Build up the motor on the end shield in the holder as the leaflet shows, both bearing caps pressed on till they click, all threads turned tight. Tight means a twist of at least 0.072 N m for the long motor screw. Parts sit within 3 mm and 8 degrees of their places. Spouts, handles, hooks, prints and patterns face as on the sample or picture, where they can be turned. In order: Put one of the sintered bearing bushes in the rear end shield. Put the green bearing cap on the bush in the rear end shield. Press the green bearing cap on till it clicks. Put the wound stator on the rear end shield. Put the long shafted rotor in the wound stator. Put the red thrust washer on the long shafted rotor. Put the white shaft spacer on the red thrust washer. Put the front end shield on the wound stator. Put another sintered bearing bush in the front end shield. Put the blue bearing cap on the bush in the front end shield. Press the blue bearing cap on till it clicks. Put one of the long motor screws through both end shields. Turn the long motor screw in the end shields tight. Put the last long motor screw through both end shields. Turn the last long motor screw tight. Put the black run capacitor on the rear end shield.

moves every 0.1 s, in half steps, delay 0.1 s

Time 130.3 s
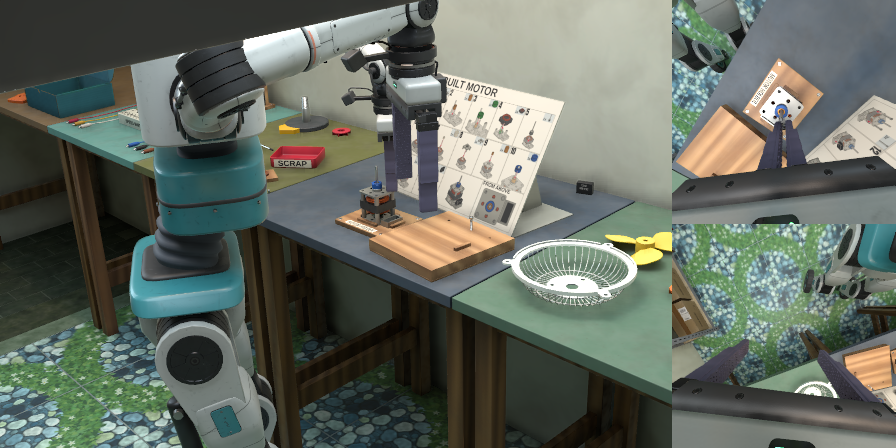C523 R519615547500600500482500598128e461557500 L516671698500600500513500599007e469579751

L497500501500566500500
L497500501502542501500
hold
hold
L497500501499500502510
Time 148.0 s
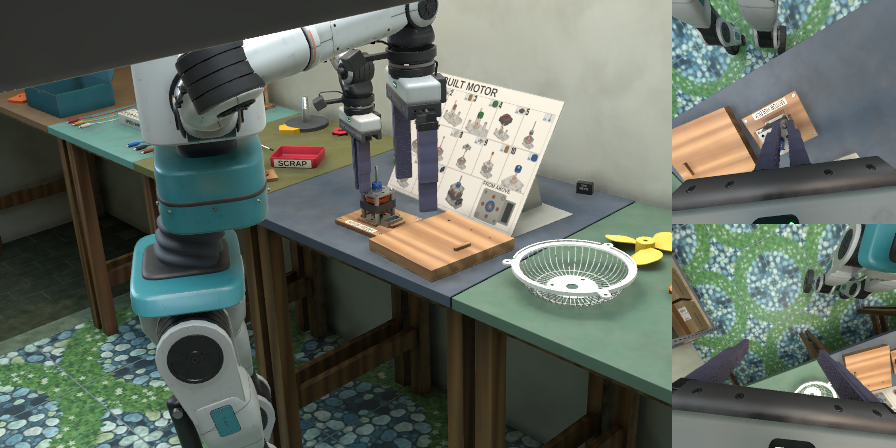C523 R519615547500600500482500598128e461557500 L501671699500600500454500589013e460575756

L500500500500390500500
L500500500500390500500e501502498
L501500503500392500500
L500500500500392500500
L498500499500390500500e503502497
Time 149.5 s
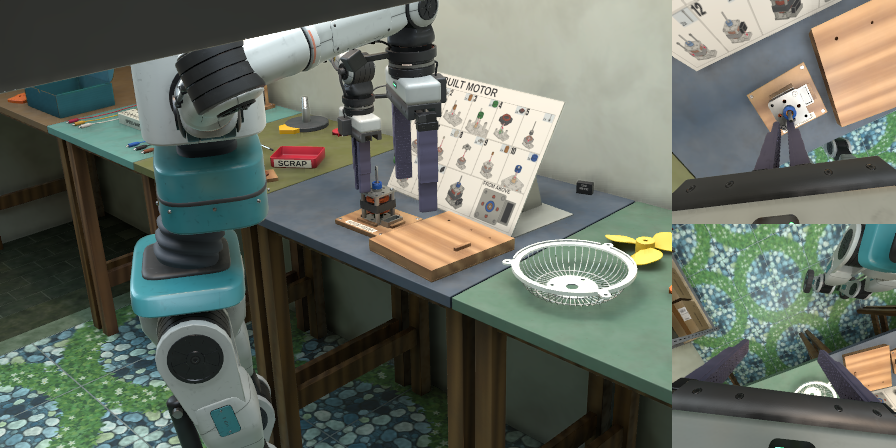C523 R519615547500600500482500598128e461557500 L500671700499600500545500411013e459577757

L500500500502392501500
L500500500500390500500
L501500503500390500500e497500501
L499500502500392500500
L500500500502398501500
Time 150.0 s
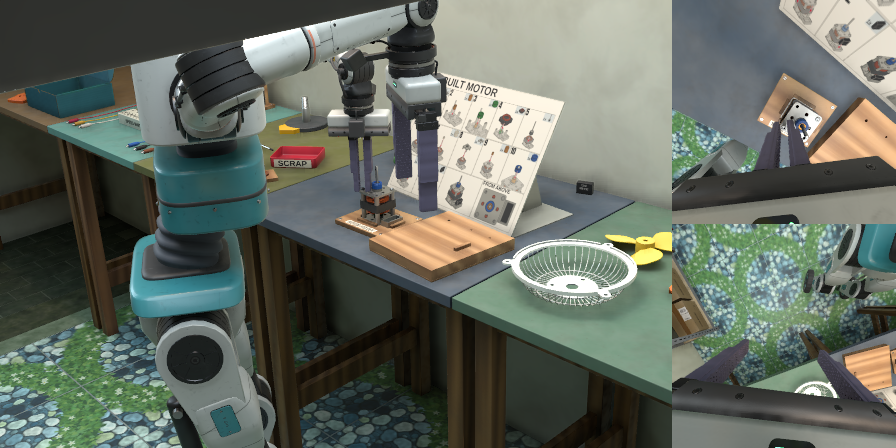C523 R519615547500600500482500598128e461557500 L501671700500600500600500493013e459578757

L498502499500436500500
hold
L500500500500498500500
hold
L500500500500500500487
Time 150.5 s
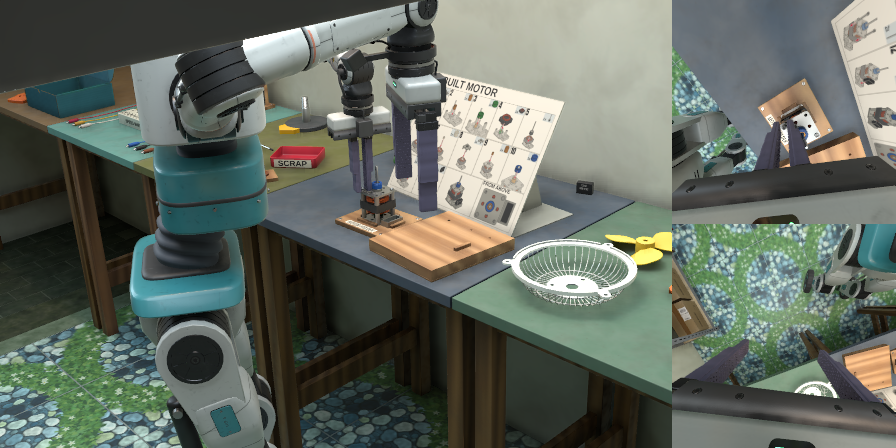C523 R519615547500600500482500598128e461557500 L500671700500600500595500531013e459579757

L500500500
hold
hold
L501500498500508500500
L501500498500546500500
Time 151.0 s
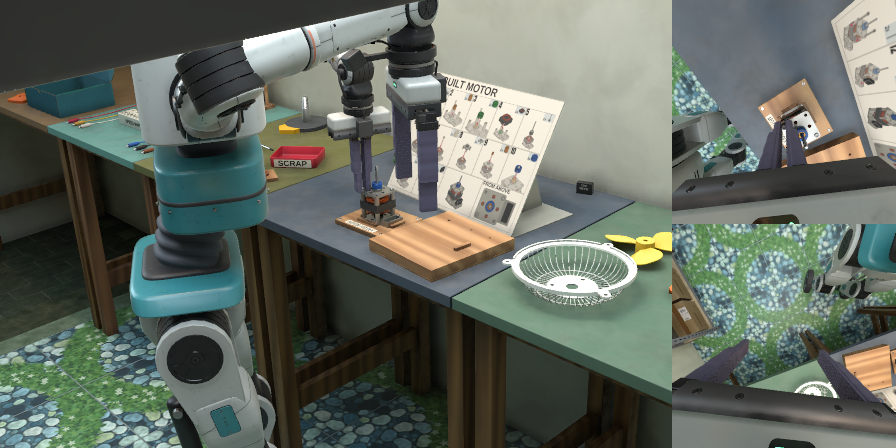C523 R519615547500600500482500598128e461557500 L500671700500600500595500531008e459579757

L501500498500588500500e503492499
L500500500500606500500
L500500500500608500500
L500500500500608500500
L500498500500608500500e500492500
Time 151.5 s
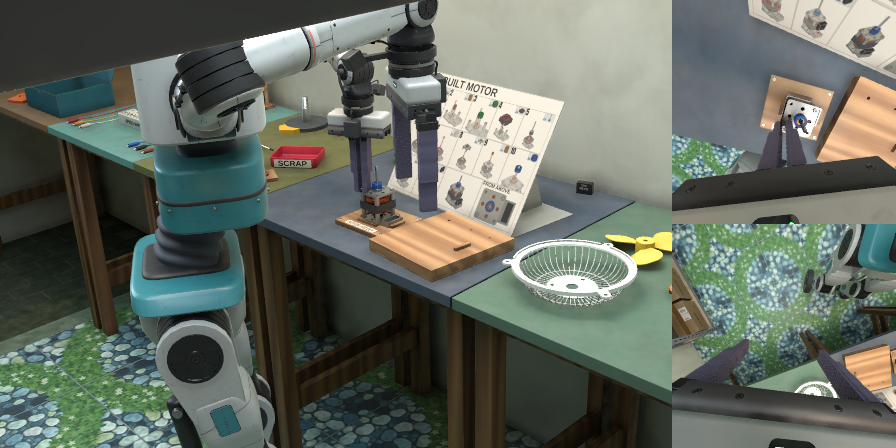C523 R519615547500600500482500598128e461556500 L500671700500600500585500448008e459578757

L500498500500610500500
L500498500500610500500
L500498500500608500500e500494500
L500498500500608500500
L500498500500610500500
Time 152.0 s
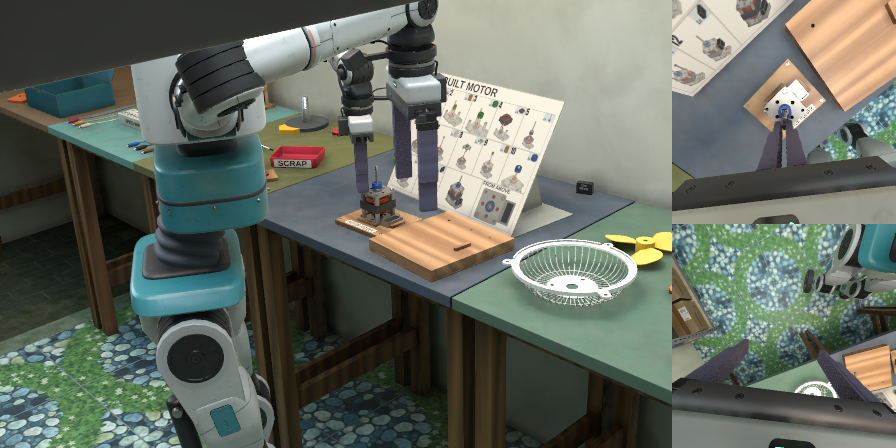C523 R519615547500600500482500598128e461556500 L500671700500600500498500400008e459577757

L500498500500610500500e504494495
L500498500500608500500
L500498500500608500500
L500498500500610500500e504494495
L500498500500610500500
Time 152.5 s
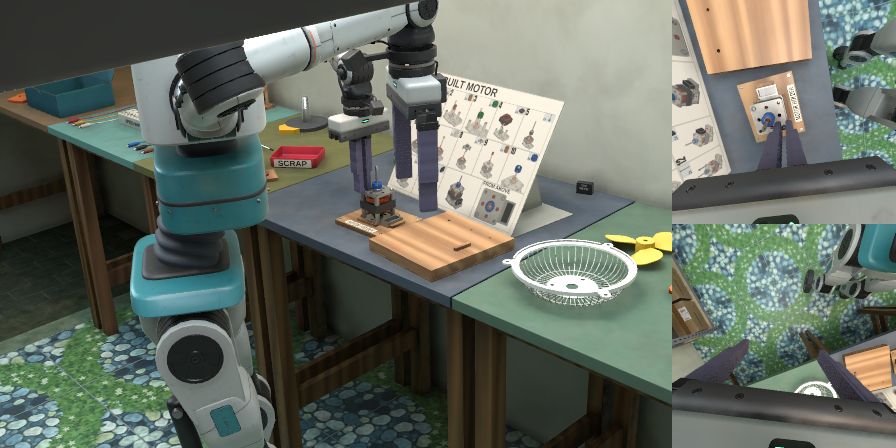C523 R519615547500600500482500598128e461556500 L500671700500600500413500451008e459577756

L500498500500608500500
L500498500500608500500
L500498500500608500500e503494497
L500498500500608500500
L500498500500610500500
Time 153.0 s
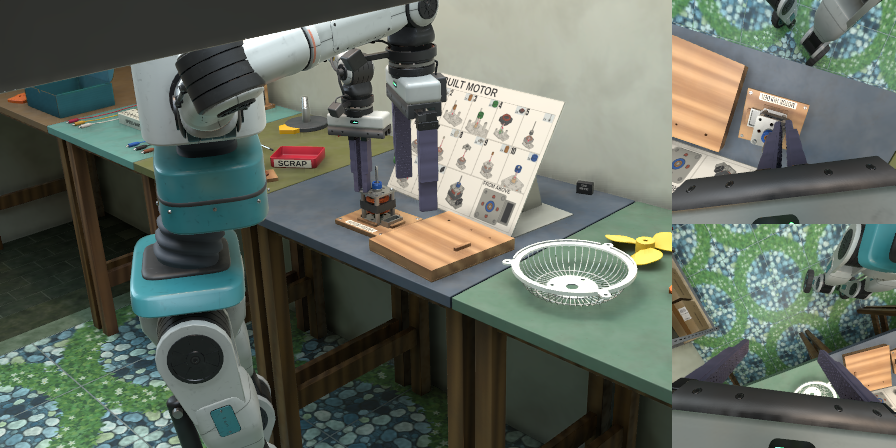C523 R519615547500600500482500598128e461556500 L500671700500600500414500551008e460576756

L500498500500610500500e504494495
L500498500500608500500
L500498500500608500500
L500498500500610500500
L500498500500610500500e503494497
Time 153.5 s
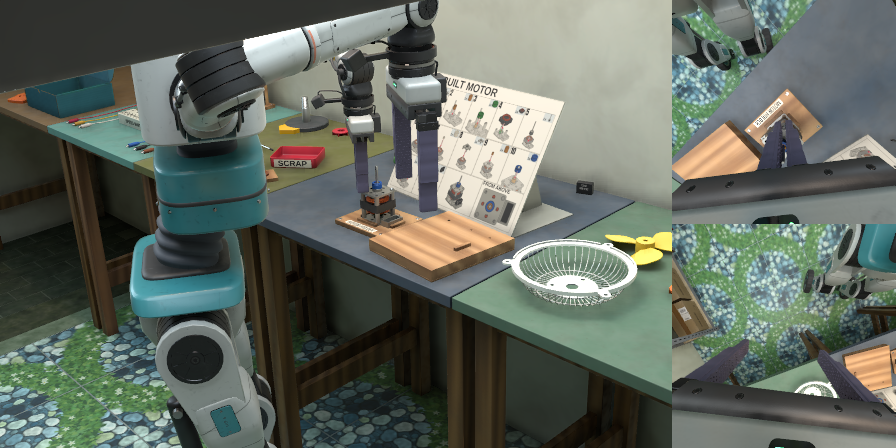C523 R519615547500600500482500598128e461557500 L500672700500600500500500600008e460575756

L500498500500608500500
L500498500500600500510
L500498500500562500505
L500498500500522500500
hold
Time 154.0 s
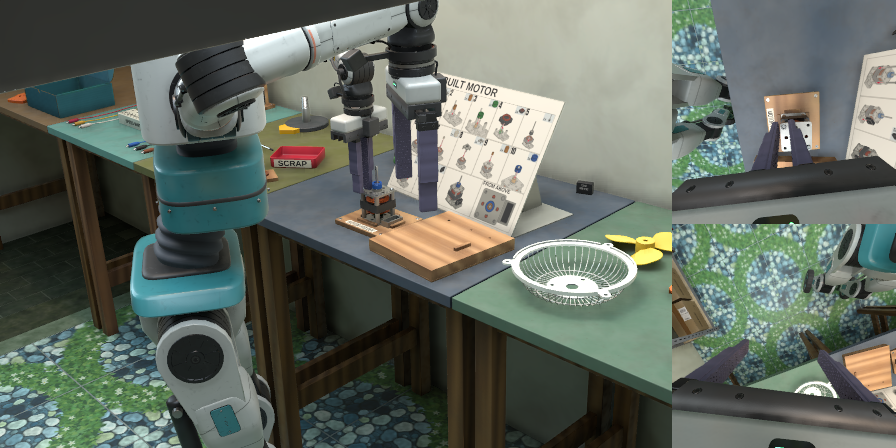C523 R519615547500600500482500598128e461556500 L500671700500600500572500570018e460574756

L500500500
hold
L500500500500492500500
L500500500500454500500e500496500
L500500500500412500500
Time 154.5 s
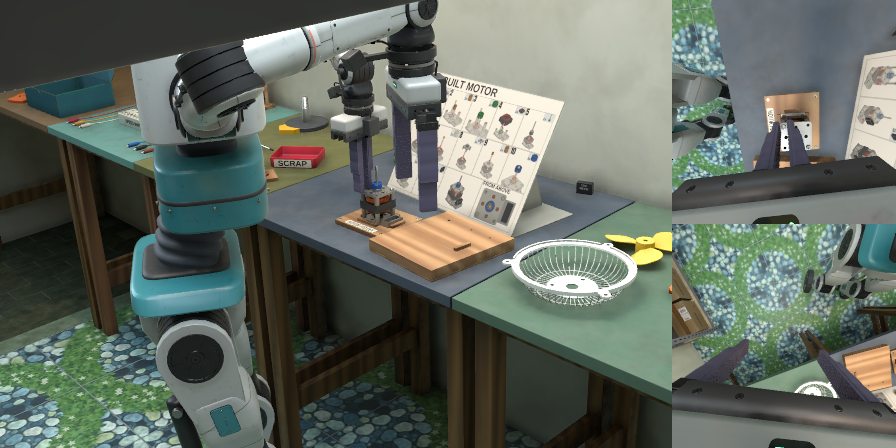C523 R519615547500600500482500598128e461556500 L500671700500600500567500574013e460574756

L500500500500394500500
L500500500500392500500e500500500
L500500500500392500500
L500500500500390500500
L500500500500390500500e501502498
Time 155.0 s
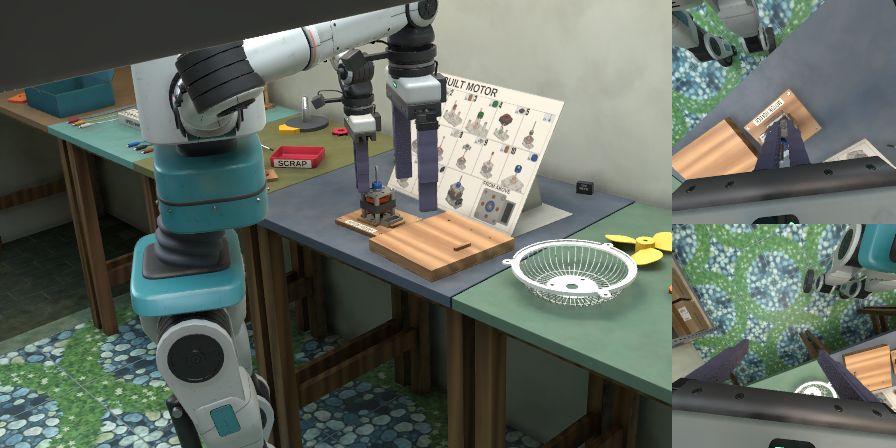C523 R519615547500600500482500598128e461556500 L500671700500600500474500596013e460574756

L500500500500392500500
L500500500500392500500
L500500500500390500500e500502500
L502500501500390500500
L500500500500392500500
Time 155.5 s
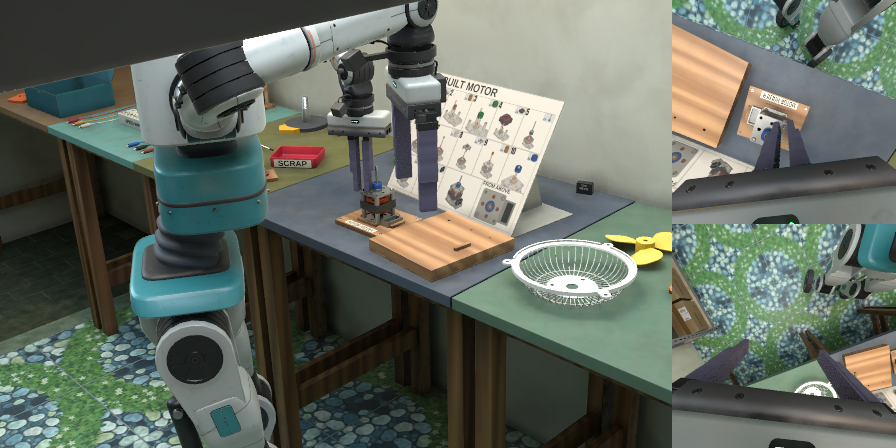C523 R519615547500600500482500598128e461557500 L500671700500600500403500525013e460575756

L498500499500392500500e500502500
L500500500500390500500
L500500500500390500500
L500502500500392500500e500502500
L500500500500392500500
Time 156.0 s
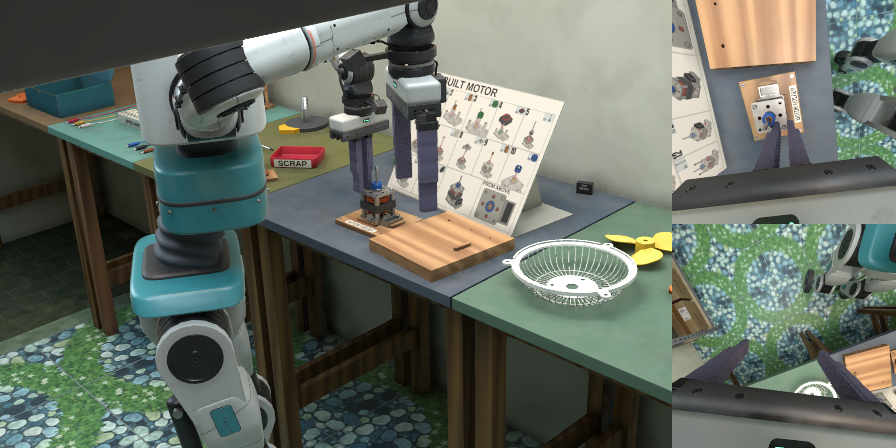C523 R519615547500600500482500598128e461556500 L500671700500600500429500429013e459577756

L500500500500392500500
L500500500500390500500e501502498
L500500500502390501500
L500500500502392501500
L500500500501392498500
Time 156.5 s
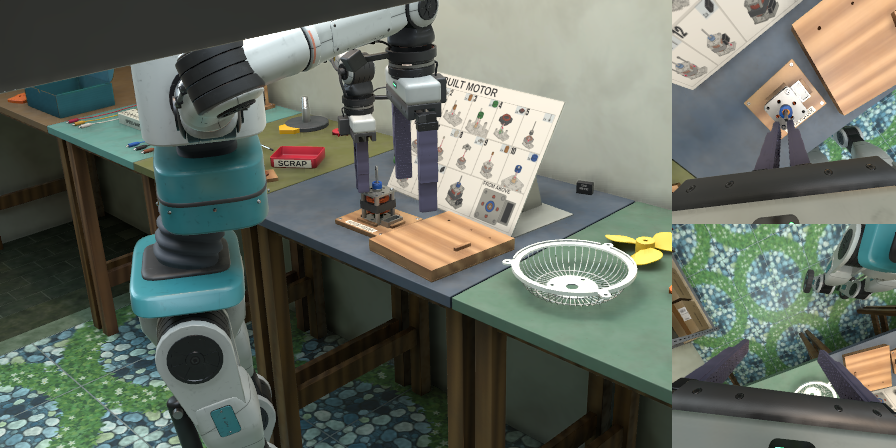C523 R519615547500600500482500598128e461557500 L500671700499600500526500403013e459577756

L500500500501390498500e497500503
L500500500500390500500
L500500500500392500500
L501500503500392500500e501504498
L500500500500390500500
